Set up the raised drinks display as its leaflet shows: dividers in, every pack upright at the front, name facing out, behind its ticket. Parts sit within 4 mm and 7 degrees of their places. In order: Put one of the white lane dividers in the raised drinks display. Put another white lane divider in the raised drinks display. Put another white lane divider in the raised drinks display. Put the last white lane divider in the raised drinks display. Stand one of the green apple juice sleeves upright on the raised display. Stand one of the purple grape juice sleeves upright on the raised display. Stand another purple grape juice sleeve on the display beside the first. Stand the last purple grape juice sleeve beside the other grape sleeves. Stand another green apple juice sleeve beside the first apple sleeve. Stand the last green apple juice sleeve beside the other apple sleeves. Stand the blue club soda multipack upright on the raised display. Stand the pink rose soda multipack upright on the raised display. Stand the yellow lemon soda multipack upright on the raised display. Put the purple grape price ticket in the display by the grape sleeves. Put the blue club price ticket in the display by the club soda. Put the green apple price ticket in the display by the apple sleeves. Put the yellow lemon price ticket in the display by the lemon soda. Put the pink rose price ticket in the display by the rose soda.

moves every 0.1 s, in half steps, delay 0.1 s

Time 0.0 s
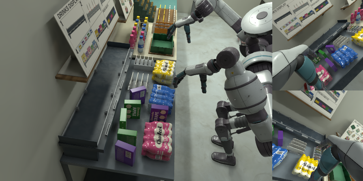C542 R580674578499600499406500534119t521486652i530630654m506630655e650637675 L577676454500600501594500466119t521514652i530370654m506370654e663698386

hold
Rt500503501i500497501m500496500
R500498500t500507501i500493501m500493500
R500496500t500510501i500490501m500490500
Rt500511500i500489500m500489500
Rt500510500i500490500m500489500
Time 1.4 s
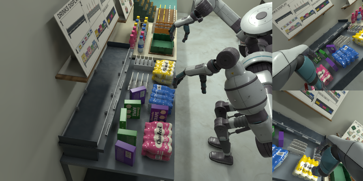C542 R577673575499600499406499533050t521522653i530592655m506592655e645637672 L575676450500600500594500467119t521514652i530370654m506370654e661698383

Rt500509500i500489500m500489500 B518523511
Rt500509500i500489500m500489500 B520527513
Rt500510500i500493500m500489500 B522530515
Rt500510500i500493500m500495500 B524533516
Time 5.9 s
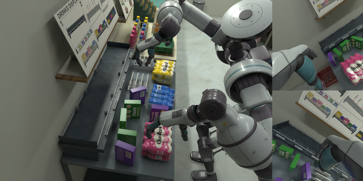C542 R518674500500600499401500514013t521542653i530575655m506575654e568623610 L540677377500600501599500485119t521514652i530370654m506370654e649685328

Re501478502 Le518478502
Re501480502 Le517480503
Re500480500 Le517478503
R500500500e503476500 Le517476503
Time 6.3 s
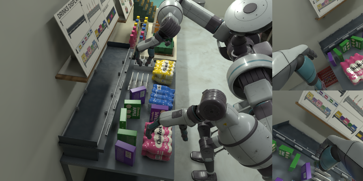C542 R518674500500600499401500514013t521542653i530575655m506575654e568618610 L540677377500600501599500485119t521514652i530370654m506370654e653681329

Re503478500 L500502500e517478503
Re503478500 Le517478503
Re503476498 Le517476503
Re503476498 Le517474503
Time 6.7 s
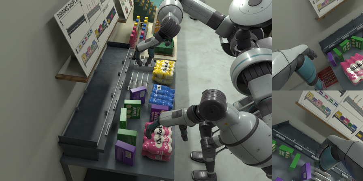C542 R518674500500600499401500514013t521542653i530575655m506575654e569613609 L539677377500600501599500485119t521514652i530370654m506370654e656675329

Re504476499 Le517474503
Re506474498 Le517474503
Re508472497 Le517472503
Re509470496 Le517468503
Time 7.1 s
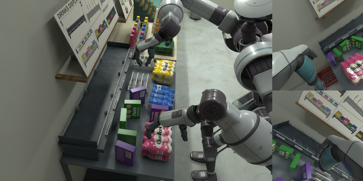C542 R518674500500600499401500514013t521542653i530575655m506575654e570608609 L539677377500600501599500485119t521514652i530370654m506370654e660670330

Re511464495 Le518464502
Re513464494 L502500499e517464500
R500500500e513470494 Le514468500
Re511476495 Le513474501
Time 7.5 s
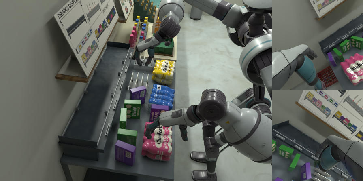C542 R518674500500600499401500514013t521542653i530575655m506575654e572601607 L540677377500600501599500485119t521514652i530370654m506370654e663662330

Re511480495 L500498500e508478501
R501498502e509482496 Le507482500
R501496502e510484498 Le504486499
Re508490497 L500498500
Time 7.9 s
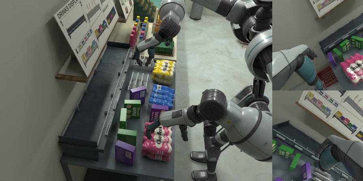C542 R518674500500600499401500514013t521542653i530575655m506575654e574597606 L540677377500600501599500485119t521514652i530370654m506370654e665658330

hold
R500498500 L500498500
R500500500
hold
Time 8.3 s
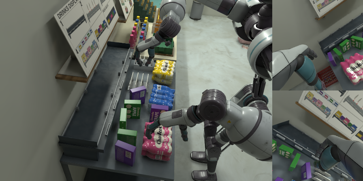C542 R518674500500600499401500514013t521542653i530575655m506575654e574596606 L540677377500600501599500485119t521514652i530370654m506370654e665657330

hold
hold
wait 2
L498500504
L494502509500502500500
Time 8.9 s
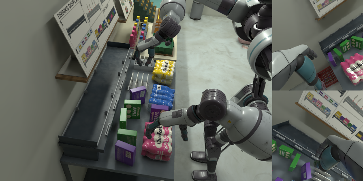C542 R518674500500600499401500514013t521542653i530575655m506575654e574596606 L539677378500600501599500485119t521514652i530370654m506370654e665657330

L492502513
L491502516501504502500e491502501
L490502521501504502500e485508503
L489504522503504500500e484504501
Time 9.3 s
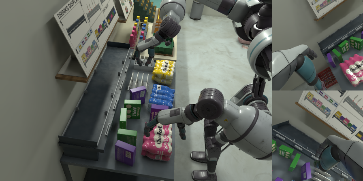C542 R518673500500600499401500514013t521542653i530575655m506575654e575595606 L537677381499600501599501483119t521514652i530370654m506370654e663657330

L487508526503506500500e481502501
L483504529503506500500e478502500
L484506533503506500500e478504500
L484506536501508502500e478506500
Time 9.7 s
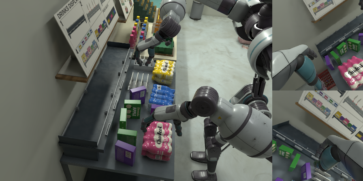C542 R518674500500600499401500515013t521542653i530575655m506575654e575596606 L534679387500600503598501479119t521514652i530370654m506370654e658657330

L483504539502508503500e472498502
L483506539504508502500e474498501
L484506540503508500500e472500502
L483506541503510500500e470498502
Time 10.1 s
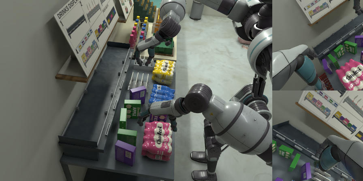C542 R518674500500600499401500515013t521542653i530575655m506575654e575596606 L531680396499600505596502473119t521514652i530370654m506370654e652656330

L481504543502510503500e468494503
L484510543501508502500e470496502
L484506543502508503500e471496503
L487506541501510502500e472494502
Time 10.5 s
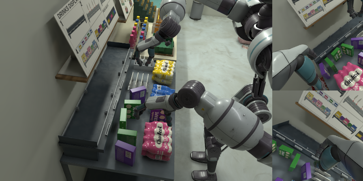C542 R518674500500600499401500515013t521542653i530575655m506575654e575596606 L527682405498600505594503467119t521514652i530370654m506370654e645654330

L489506540501510502500e472492502
L487506538501508502500e472488502
L489508537501508502500e472486502
L490506534501508502500
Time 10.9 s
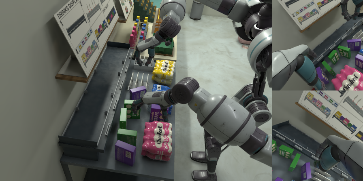C542 R518673500500600499401500514013t521542653i530575655m506575654e575595606 L525683413498600505592504460119t521514652i530370654m506370654e639650330

L490508531500508500500e474484501
L491506528500508500500e477482502
L493508525500506500500e480476499
L495510521498506501500e484478499
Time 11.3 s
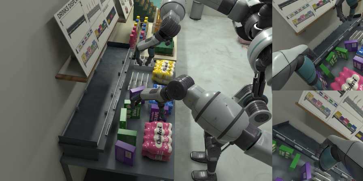C542 R518673500500600499401500514013t521542653i530575655m506575654e575595606 L523685419498600505589504455119t521514652i530370654m506370654e633646331

L495510518498506501500e486474498
L496506515e488468496
L498510511500504500500e491472497
L499510506500504500500e492474499
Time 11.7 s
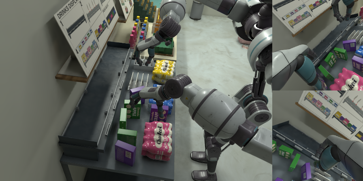C542 R518674500500600499401500515013t521542653i530575655m506575654e574596606 L522687423498600504588503452119t521514652i530370654m506370654e630641330

L500506503497502500500e493472497
L501512502497502500500e493470497
L499510498e498472497
L499510496e500476497
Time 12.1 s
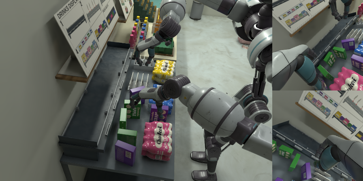C542 R518674500500600499401500515013t521542653i530575655m506575654e575596606 L522689423499600502587502451119t521514652i530370654m506370654e629636330

L501508494499500498500e500478497
L503508493e502482499
L504510492e505480497
L505512489497500500500e505482497
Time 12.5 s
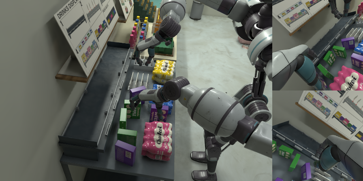C542 R518673500500600499401500514013t521542653i530575655m506575654e575595606 L523691421499600501587501451119t521514652i530370654m506370654e629631329

L503508491e505484497
L500504490e506486498
L503512491e505486497
L503506491500498500500
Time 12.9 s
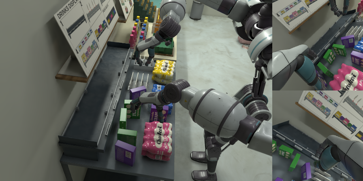C542 R518673500500600499401500514013t521542653i530575655m506575654e575595606 L523693419499600500587501451119t521514652i530370654m506370654e630628329

L503506491
L503502491
L504506492
L503506493500498500500
